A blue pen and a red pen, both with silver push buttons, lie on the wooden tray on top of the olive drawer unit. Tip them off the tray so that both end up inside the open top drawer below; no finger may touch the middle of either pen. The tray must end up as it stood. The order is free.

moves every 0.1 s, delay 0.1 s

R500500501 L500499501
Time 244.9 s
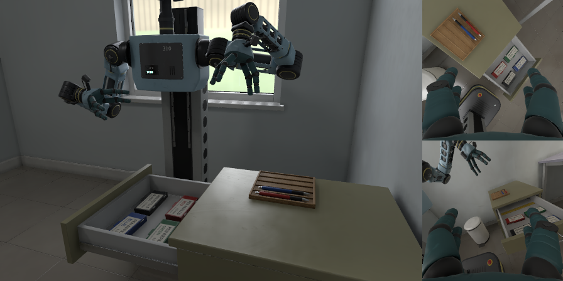C516 R415539508591516461458532415112t519434631i519566631m481566631r481434631e376557600 L521517468486591461411471465112t519566631i519434631m481434631r481566631e577506534

L502500499500499501500
L513503492499494504500
L533511480498485509500e498522517
L558525471497475514500e494538529
L579546468497467517500e486553536
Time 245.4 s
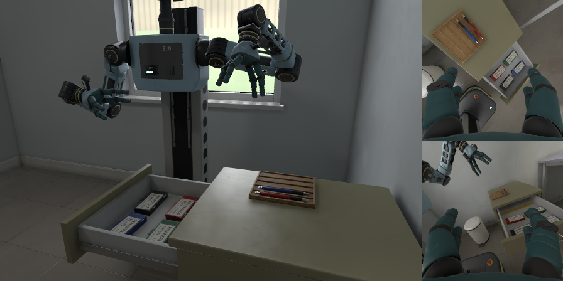C516 R415539508591516461458532415112t519434631i519566631m481566631r481434631e376557600 L534522461483588456423460449112t519566631i519434631m481434631r481566631e577512539

L589571474500462518500e477562539
L584594487503462517500e467566536
L566607500506467515500e461562531
L542603509507475511500e461552524
L521580511507483507500e469537516
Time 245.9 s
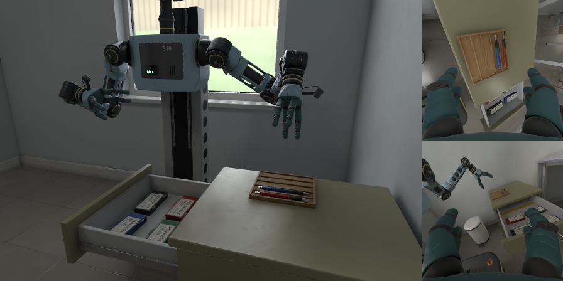C516 R416539508591516461458532415112t519434631i519566631m481566631r481434631e376557601 L563561457484587454466451420112t519566631i519434631m481434631r481566631e564537553

L508548509e481521509
L501522505502496501500
L500507503501498500500
hold
hold
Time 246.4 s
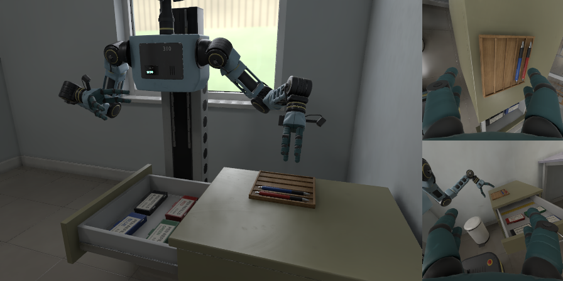C516 R415539508591516461458532415112t519434631i519566631m481566631r481434631e376557600 L564570459485588456472453416112t519566631i519434631m481434631r481566631e559542555

hold
hold
hold
L499498501
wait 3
L499503500t500493500i500507500m500507500r500493500
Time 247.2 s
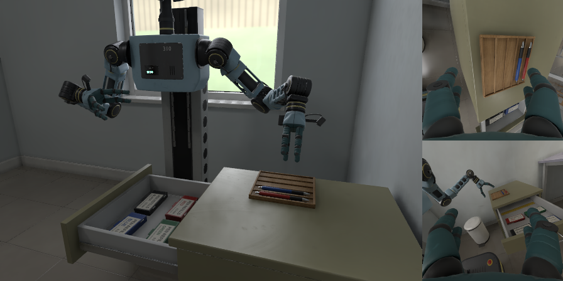C516 R415539508591516461458532415112t519434631i519566631m481566631r481434631e376557600 L564570459485588456472453416112t519566631i519434631m481434631r481566631e559542555

L499507500t500488500i500512500m500512500r500488500
L498514499t500488500i500512500m500512500r500488500
L497520498t500492500
L495526497t500492501i500513502m500513502r500487502
L495530497t500497500i500503500m500503500r500497500
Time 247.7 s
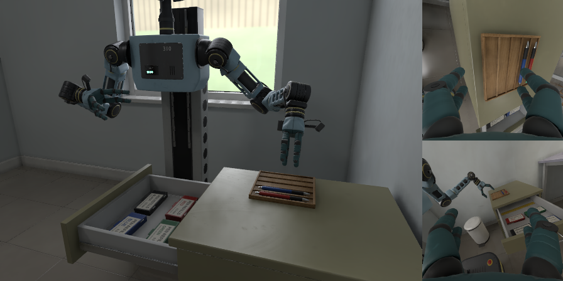C516 R415539508591516461458532415112t519434631i519566631m481566631r481434631e376557600 L563578458485588456472453416085t519551632i519450632m481450632r481550632e558543556

L495530498t500489501i500517501m500517501r500483501
L495528498t500501499i500498499m500498499r500502499
L497524499t500489500i500516500m500516500r500484500
L498519500t500505499i500493499m500493499r500507499
L499513502
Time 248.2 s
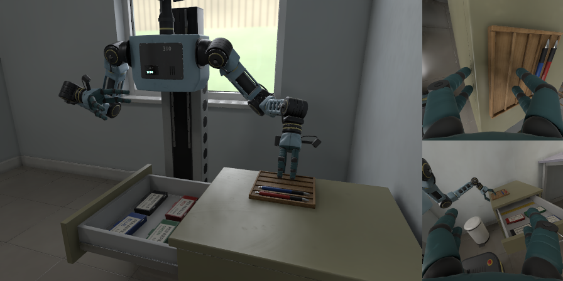C516 R415539509591516461458532415112t519434631i519566631m481566631r481434631e376557600 L561589457485588456472453416072t519545632i519457632m481457632r481544632e556545556

L500508505i500490498m500490498r500510498
L503505509t500504500i500494499m500494499r500507499
L505503514t500502500i500498499m500498499r500504499
L507501520499499500500
L508501526i500502500m500502500r500497500
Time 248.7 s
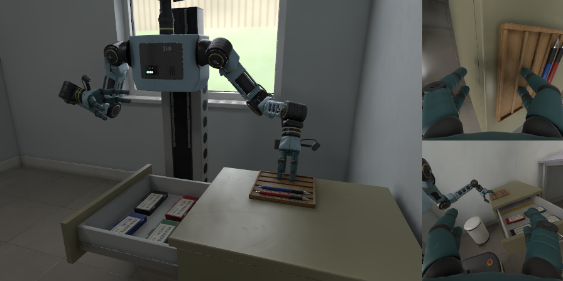C516 R415539508591516461458532415112t519434631i519566631m481566631r481434631e376557600 L563590461485588455472452417089t519554631i519449631m481449631r481555630e555546560

L509501528498500501500t500492501i500509501m500509501r500488502e490499525
L509501528t500487501i500517501m500517501r500481502e490499524
L508500525498500501500t500486501i500517500m500517500r500479501
L507501520498500501500t500489501i500511500m500511500r500484501
L505500513497500501500t500495500i500501500m500501500r500491500
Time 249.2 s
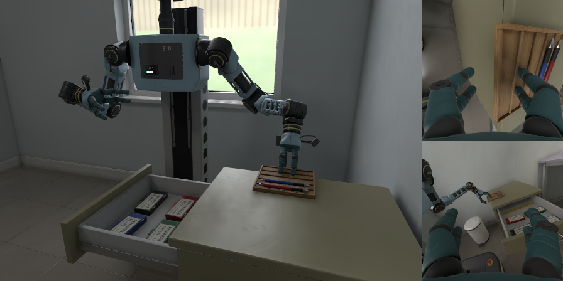C516 R415539509591516461458532415112t519434631i519566631m481566631r481434631e376557600 L566590471484586451473448419064t519546631i519465631m481465631r481546631e550545570

R500499500 L503499507495500502500t500498500i500496500m500496500r500495500
L501496503491500503500t500500499i500493500m500493500r500498500
L500495500487500505500t500501500i500493500m500493500r500499500
L499495499483500506500t500496500i500500499m500500499r500495500
L499496498480500507500t500504500i500491499m500491499r500505499
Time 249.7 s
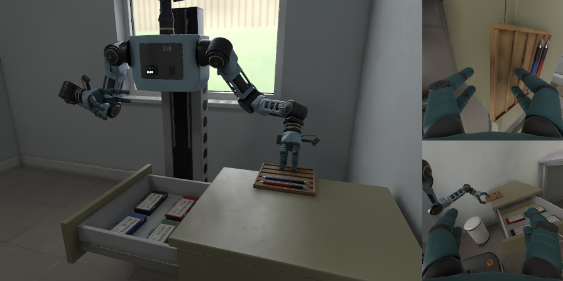C516 R415539508591516461458532415112t519434631i519566631m481566631r481434631e376557600 L566588472479577439476436427069t519545631i519459632m481460632r481543631e545547574

L499498498478499507500t500505500i500491500m500491500r500506500
L499500498477499507500t500501500i500496500m500496500r500502500
L499501498477499507500
L499501498477500507500t500494500i500506500m500506500r500494500
L499501497477500508500t500497500i500504500m500504500r500496500
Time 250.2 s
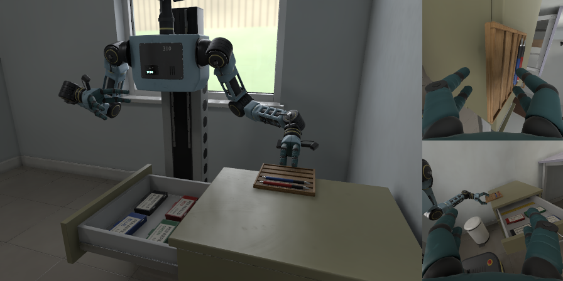C516 R415539509591516461458532415112t519434631i519566631m481566631r481434631e376557600 L566588470472547416485412456071t519544631i519456631m481456631r481544631e535552576

L499501497477500508500t500488500i500518499m500518499r500482499
L499501497478500507500t500491500i500509500m500509500r500491500
L499501498480500506500t500488500i500512500m500512500r500488500
L499501498484500505500t500495500i500505500m500505500r500495500
L499501499489499504500t500495500i500505500m500505500r500495500
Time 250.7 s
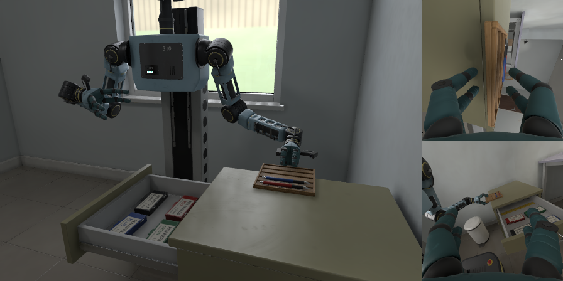C516 R415539508591516461458532415112t519434631i519566631m481566631r481434631e376557600 L565588469468520407494402482046t519532631i519469631m481469631r481531631e527557569

L500500499494499502500t500495499i500508499m500508499r500492499
L500499500t500486497i500520495m500520495r500480495
Lt500495499i500507499m500507499r500493499
Lt500502501i500496501m500496501r500504501
hold
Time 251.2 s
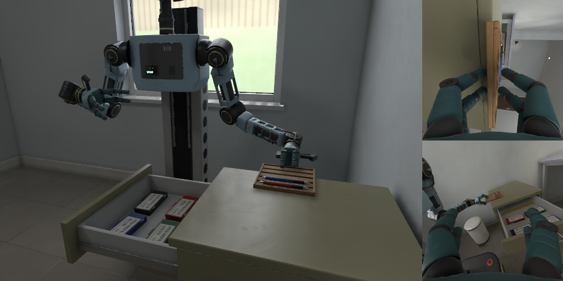C516 R415539508591516461458532415112t519434631i519566631m481566631r481434631e376557600 L565587469469514406496401487031t519525631i519478630m481478630r481522630e526558567

hold
hold
L500500502m500498500r500502500
L501500504
L501500505
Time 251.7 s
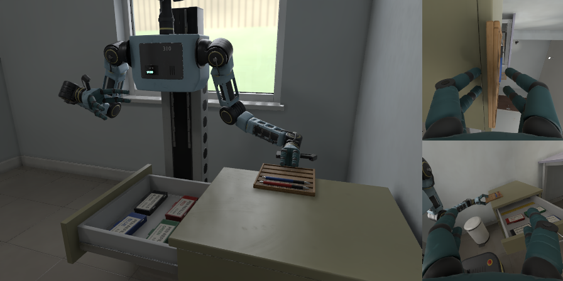C516 R415539508591516461458532415112t519434631i519566631m481566631r481434631e376557600 L565587469469514406495401487039t519528631i519473631m481472631r481528631e526558568

L501500505
hold
hold
hold
Lt500494500i500505500m500505500r500495500
hold
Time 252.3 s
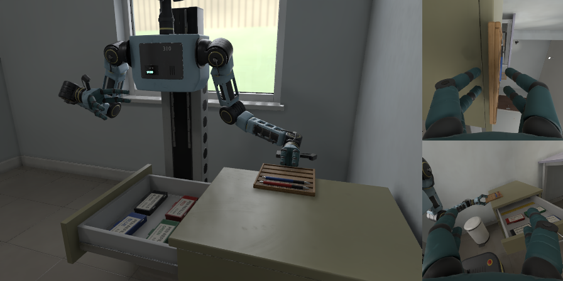C516 R415539508591516461458532415112t519434631i519566631m481566631r481434631e376557600 L566588470469514406495401487038t519527631i519473631m481472631r481528631e526558568

Li500505500m500505500r500495500
Lt500494500i500506500m500505500r500495500
Lt500494500i500505500m500505500r500495500
Lt500494500i500505500m500505500r500495500
Lt500494500i500506500m500505500r500495500
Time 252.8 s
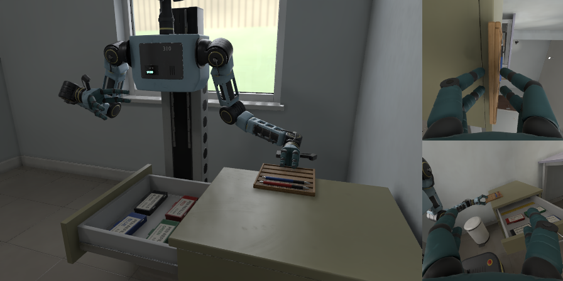C516 R415539509591516461458532415112t519434631i519566631m481566631r481434631e376557600 L566588470469514406495401487019t519517631i519482631m481481631r481519631e526558568

Lt500494500i500505500m500505500r500495500
Lt500494500i500505500m500505500r500495500
Lt500494500i500506500m500505500r500495500
Li500505500m500505500r500495500
Lt500500499i500505500m500505500r500495500
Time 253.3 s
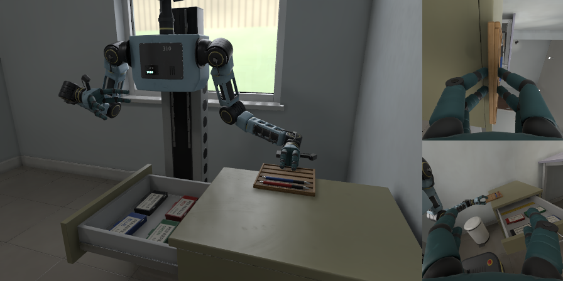C516 R415539509591516461458532415112t519434631i519566631m481566631r481434631e376557600 L566587470469514406495401487006t519511632i519489631m481487631r481512631e526558568

Li500506500m500505500r500495500
Lt500500499i500501500m500505500r500495500
Li500502499m500501499r500498499
L500499500t500487495i500518491m500516492r500482491
Lt500477488i500533478m500531479r500467478
Lt500471481i500542466m500540467r500458466
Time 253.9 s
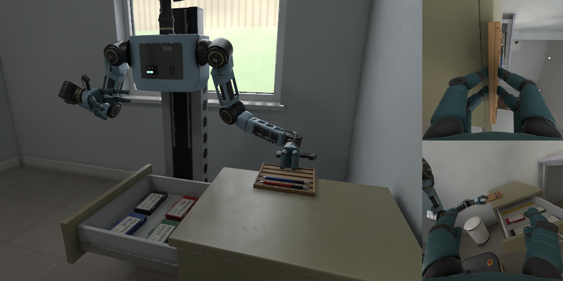C516 R415539508591516461458532415112t519434631i519566631m481566631r481434631e376557600 L566587470469514406496401487002t519509630i519491631m481491631r481509631e526558568

L500498501499501500500
L500495501498501501500t500473483m500539468r500460468
L500490501497500501500i500541466
L500483500495500502500e495502498
L500479500493500502500
L500476500492500503500
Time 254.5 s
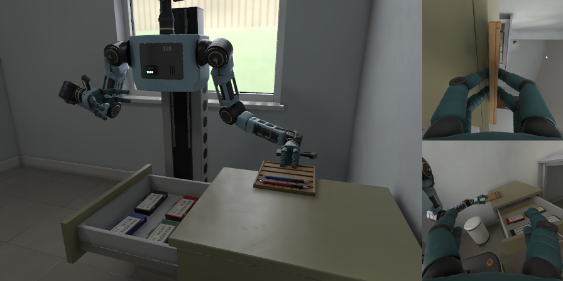C516 R415539508591516461458532415112t519434631i519566631m481566631r481434631e376557600 L566584470468510406497400491001t519509630i519492631m481492630r481509631e525558568

L500478501492500502500
L500482501494500502500i500539468m500538470r500460467
L500488501495500501500
L499493500497500501500
hold
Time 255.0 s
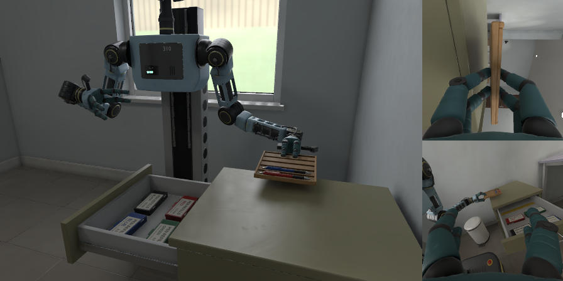C516 R415539508591516461458532415112t519434631i519566631m481566631r481434631e376557600 L566576470468501405499400499001t519509630i519492630m481492630r481509631e524559568

hold
hold
L496496498500502500500
L491492495501504499500
L483485490503508497500
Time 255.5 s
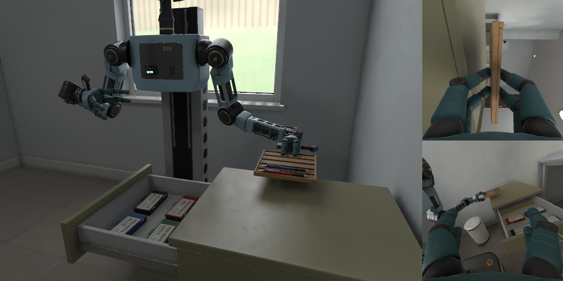C516 R415539508591516461458532415112t519434631i519566631m481566631r481434631e376557600 L565575470467501406500400499001t519509630i519492630m481492630r481509631e525558568

L475478486504512496500
L467472481506516495500
L462467478507519494500
L458464476508520494500
L457463476509521494500
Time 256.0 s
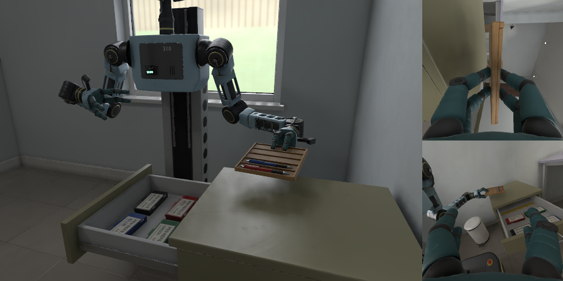C516 R415539508591516461458532415112t519434631i519566631m481566631r481434631e376557600 L553565462449512415492401491001t519509630i519492630m481492630r481509631e533556568

L457463475509521494500
L457464475508521493500
L457467476508521493500e536487463
L458473477508520492500e533486458
L460483479507519490500
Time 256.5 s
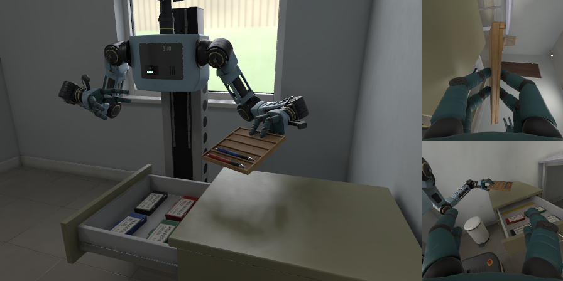C516 R415539508591516461458532415112t519434631i519566631m481566631r481434631e376557600 L532550451426530439476405482001t519509630i519492630m481492630r481509631e549551555

L461493480506519489500
L462502482506518487500
L463509483506518486500
L464513484505517485500
L465515484505517485500
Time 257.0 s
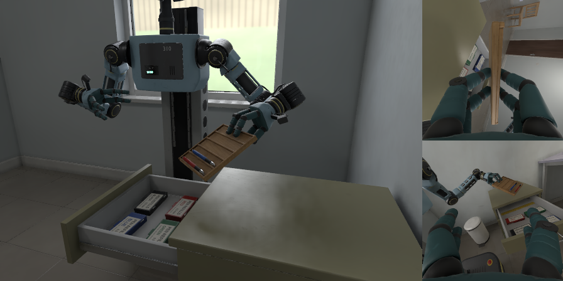C516 R415539508591516461458532415112t519434631i519566631m481566631r481434631e376557600 L516551444421548462456412482001t519509630i519492630m481492630r481509631e559543537

L465515484505517485500m500537471r500459466
L465515484505517485500
L466514485504516484500
L467513485503516484500e482488452
L469511486501515483500
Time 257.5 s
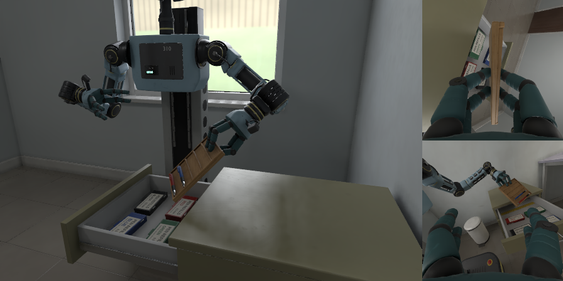C516 R415539508591516461458532415112t519434631i519566631m481566631r481434631e376557600 L501559437427567487433426490001t519509630i519492630m481492630r481509631e557535516

L469509486500515483500
L470507487499515482500
L471507487498514482500
L472507488497514481500
L472507488497514481500
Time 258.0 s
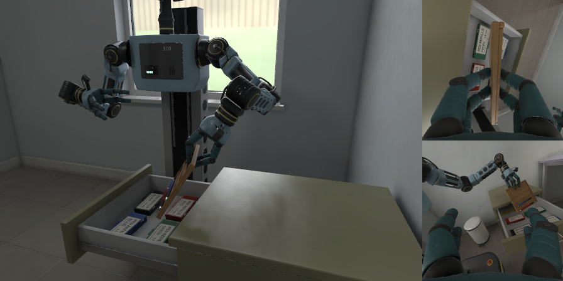C516 R415539508591516461458532415112t519434631i519566631m481566631r481434631e376557601 L488564431446584502416446507001t519509630i519492630m481492630r481509631e545532499

L471507489497514482500
L471506490497513482500
L470506493496512481500
L469504496496510480500
L469503501495507479500
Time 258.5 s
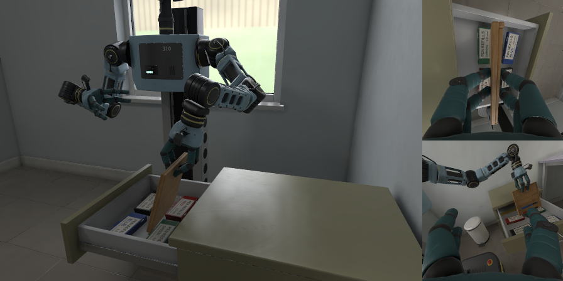C516 R415539508591516461458532415112t519434631i519566631m481566631r481434631e376557601 L477569427473596507408472526001t519509630i519492630m481492630r481509631e528527488

L469502505494504479500
L468501509492502479500
L468501511492500479500
L470500511492500480500
L474500510494500482500
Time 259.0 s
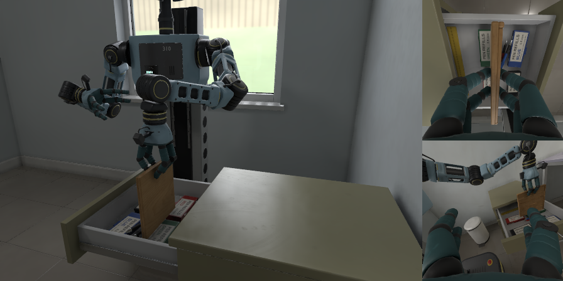C516 R415539508591516461458532415112t519434631i519566631m481566631r481434631e376557601 L464570429504600498405505532001t519509630i519492630m481492630r481509631e513524484

L480500508495500486500
L486499505496500491500e480492497
L493499503498500495500
hold
Lt500473482i500539469m500537472r500459465
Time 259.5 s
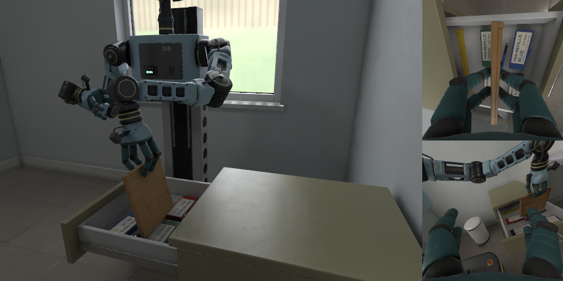C516 R415539508591516461458532415112t519434631i519566631m481566631r481434631e376557601 L457570431521597492408522531001t519509630i519492630m481492630r481509631e505522483

hold
hold
hold
hold
L501499501
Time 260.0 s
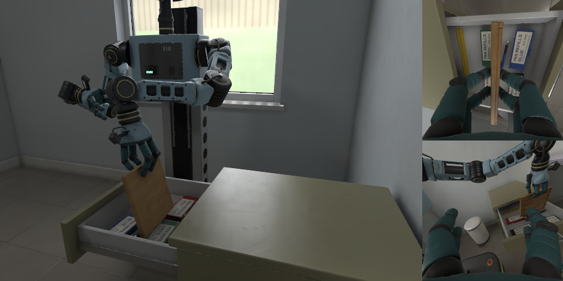C516 R415539508591516461458532415112t519434631i519566631m481566631r481434631e376557601 L457570431521597492408522531001t519509630i519492630m481492630r481509631e505522483

hold
hold
hold
L504499500501500502500
L507498499502500505500
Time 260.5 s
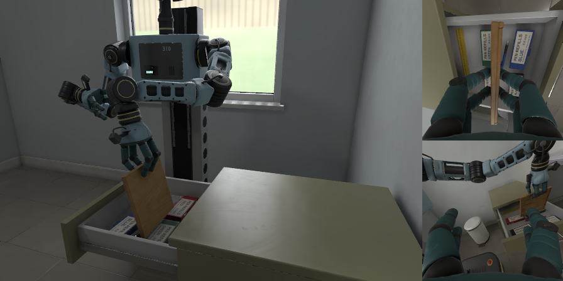C516 R415539508591516461458532415112t519434631i519566631m481566631r481434631e376557601 L457571431521597493408522531001t519509630i519492630m481492630r481509631e506522483

L514498497503500509500
L520497494504500513500
L526497492506500517500
L530497491507500520500
L533496491507499522500
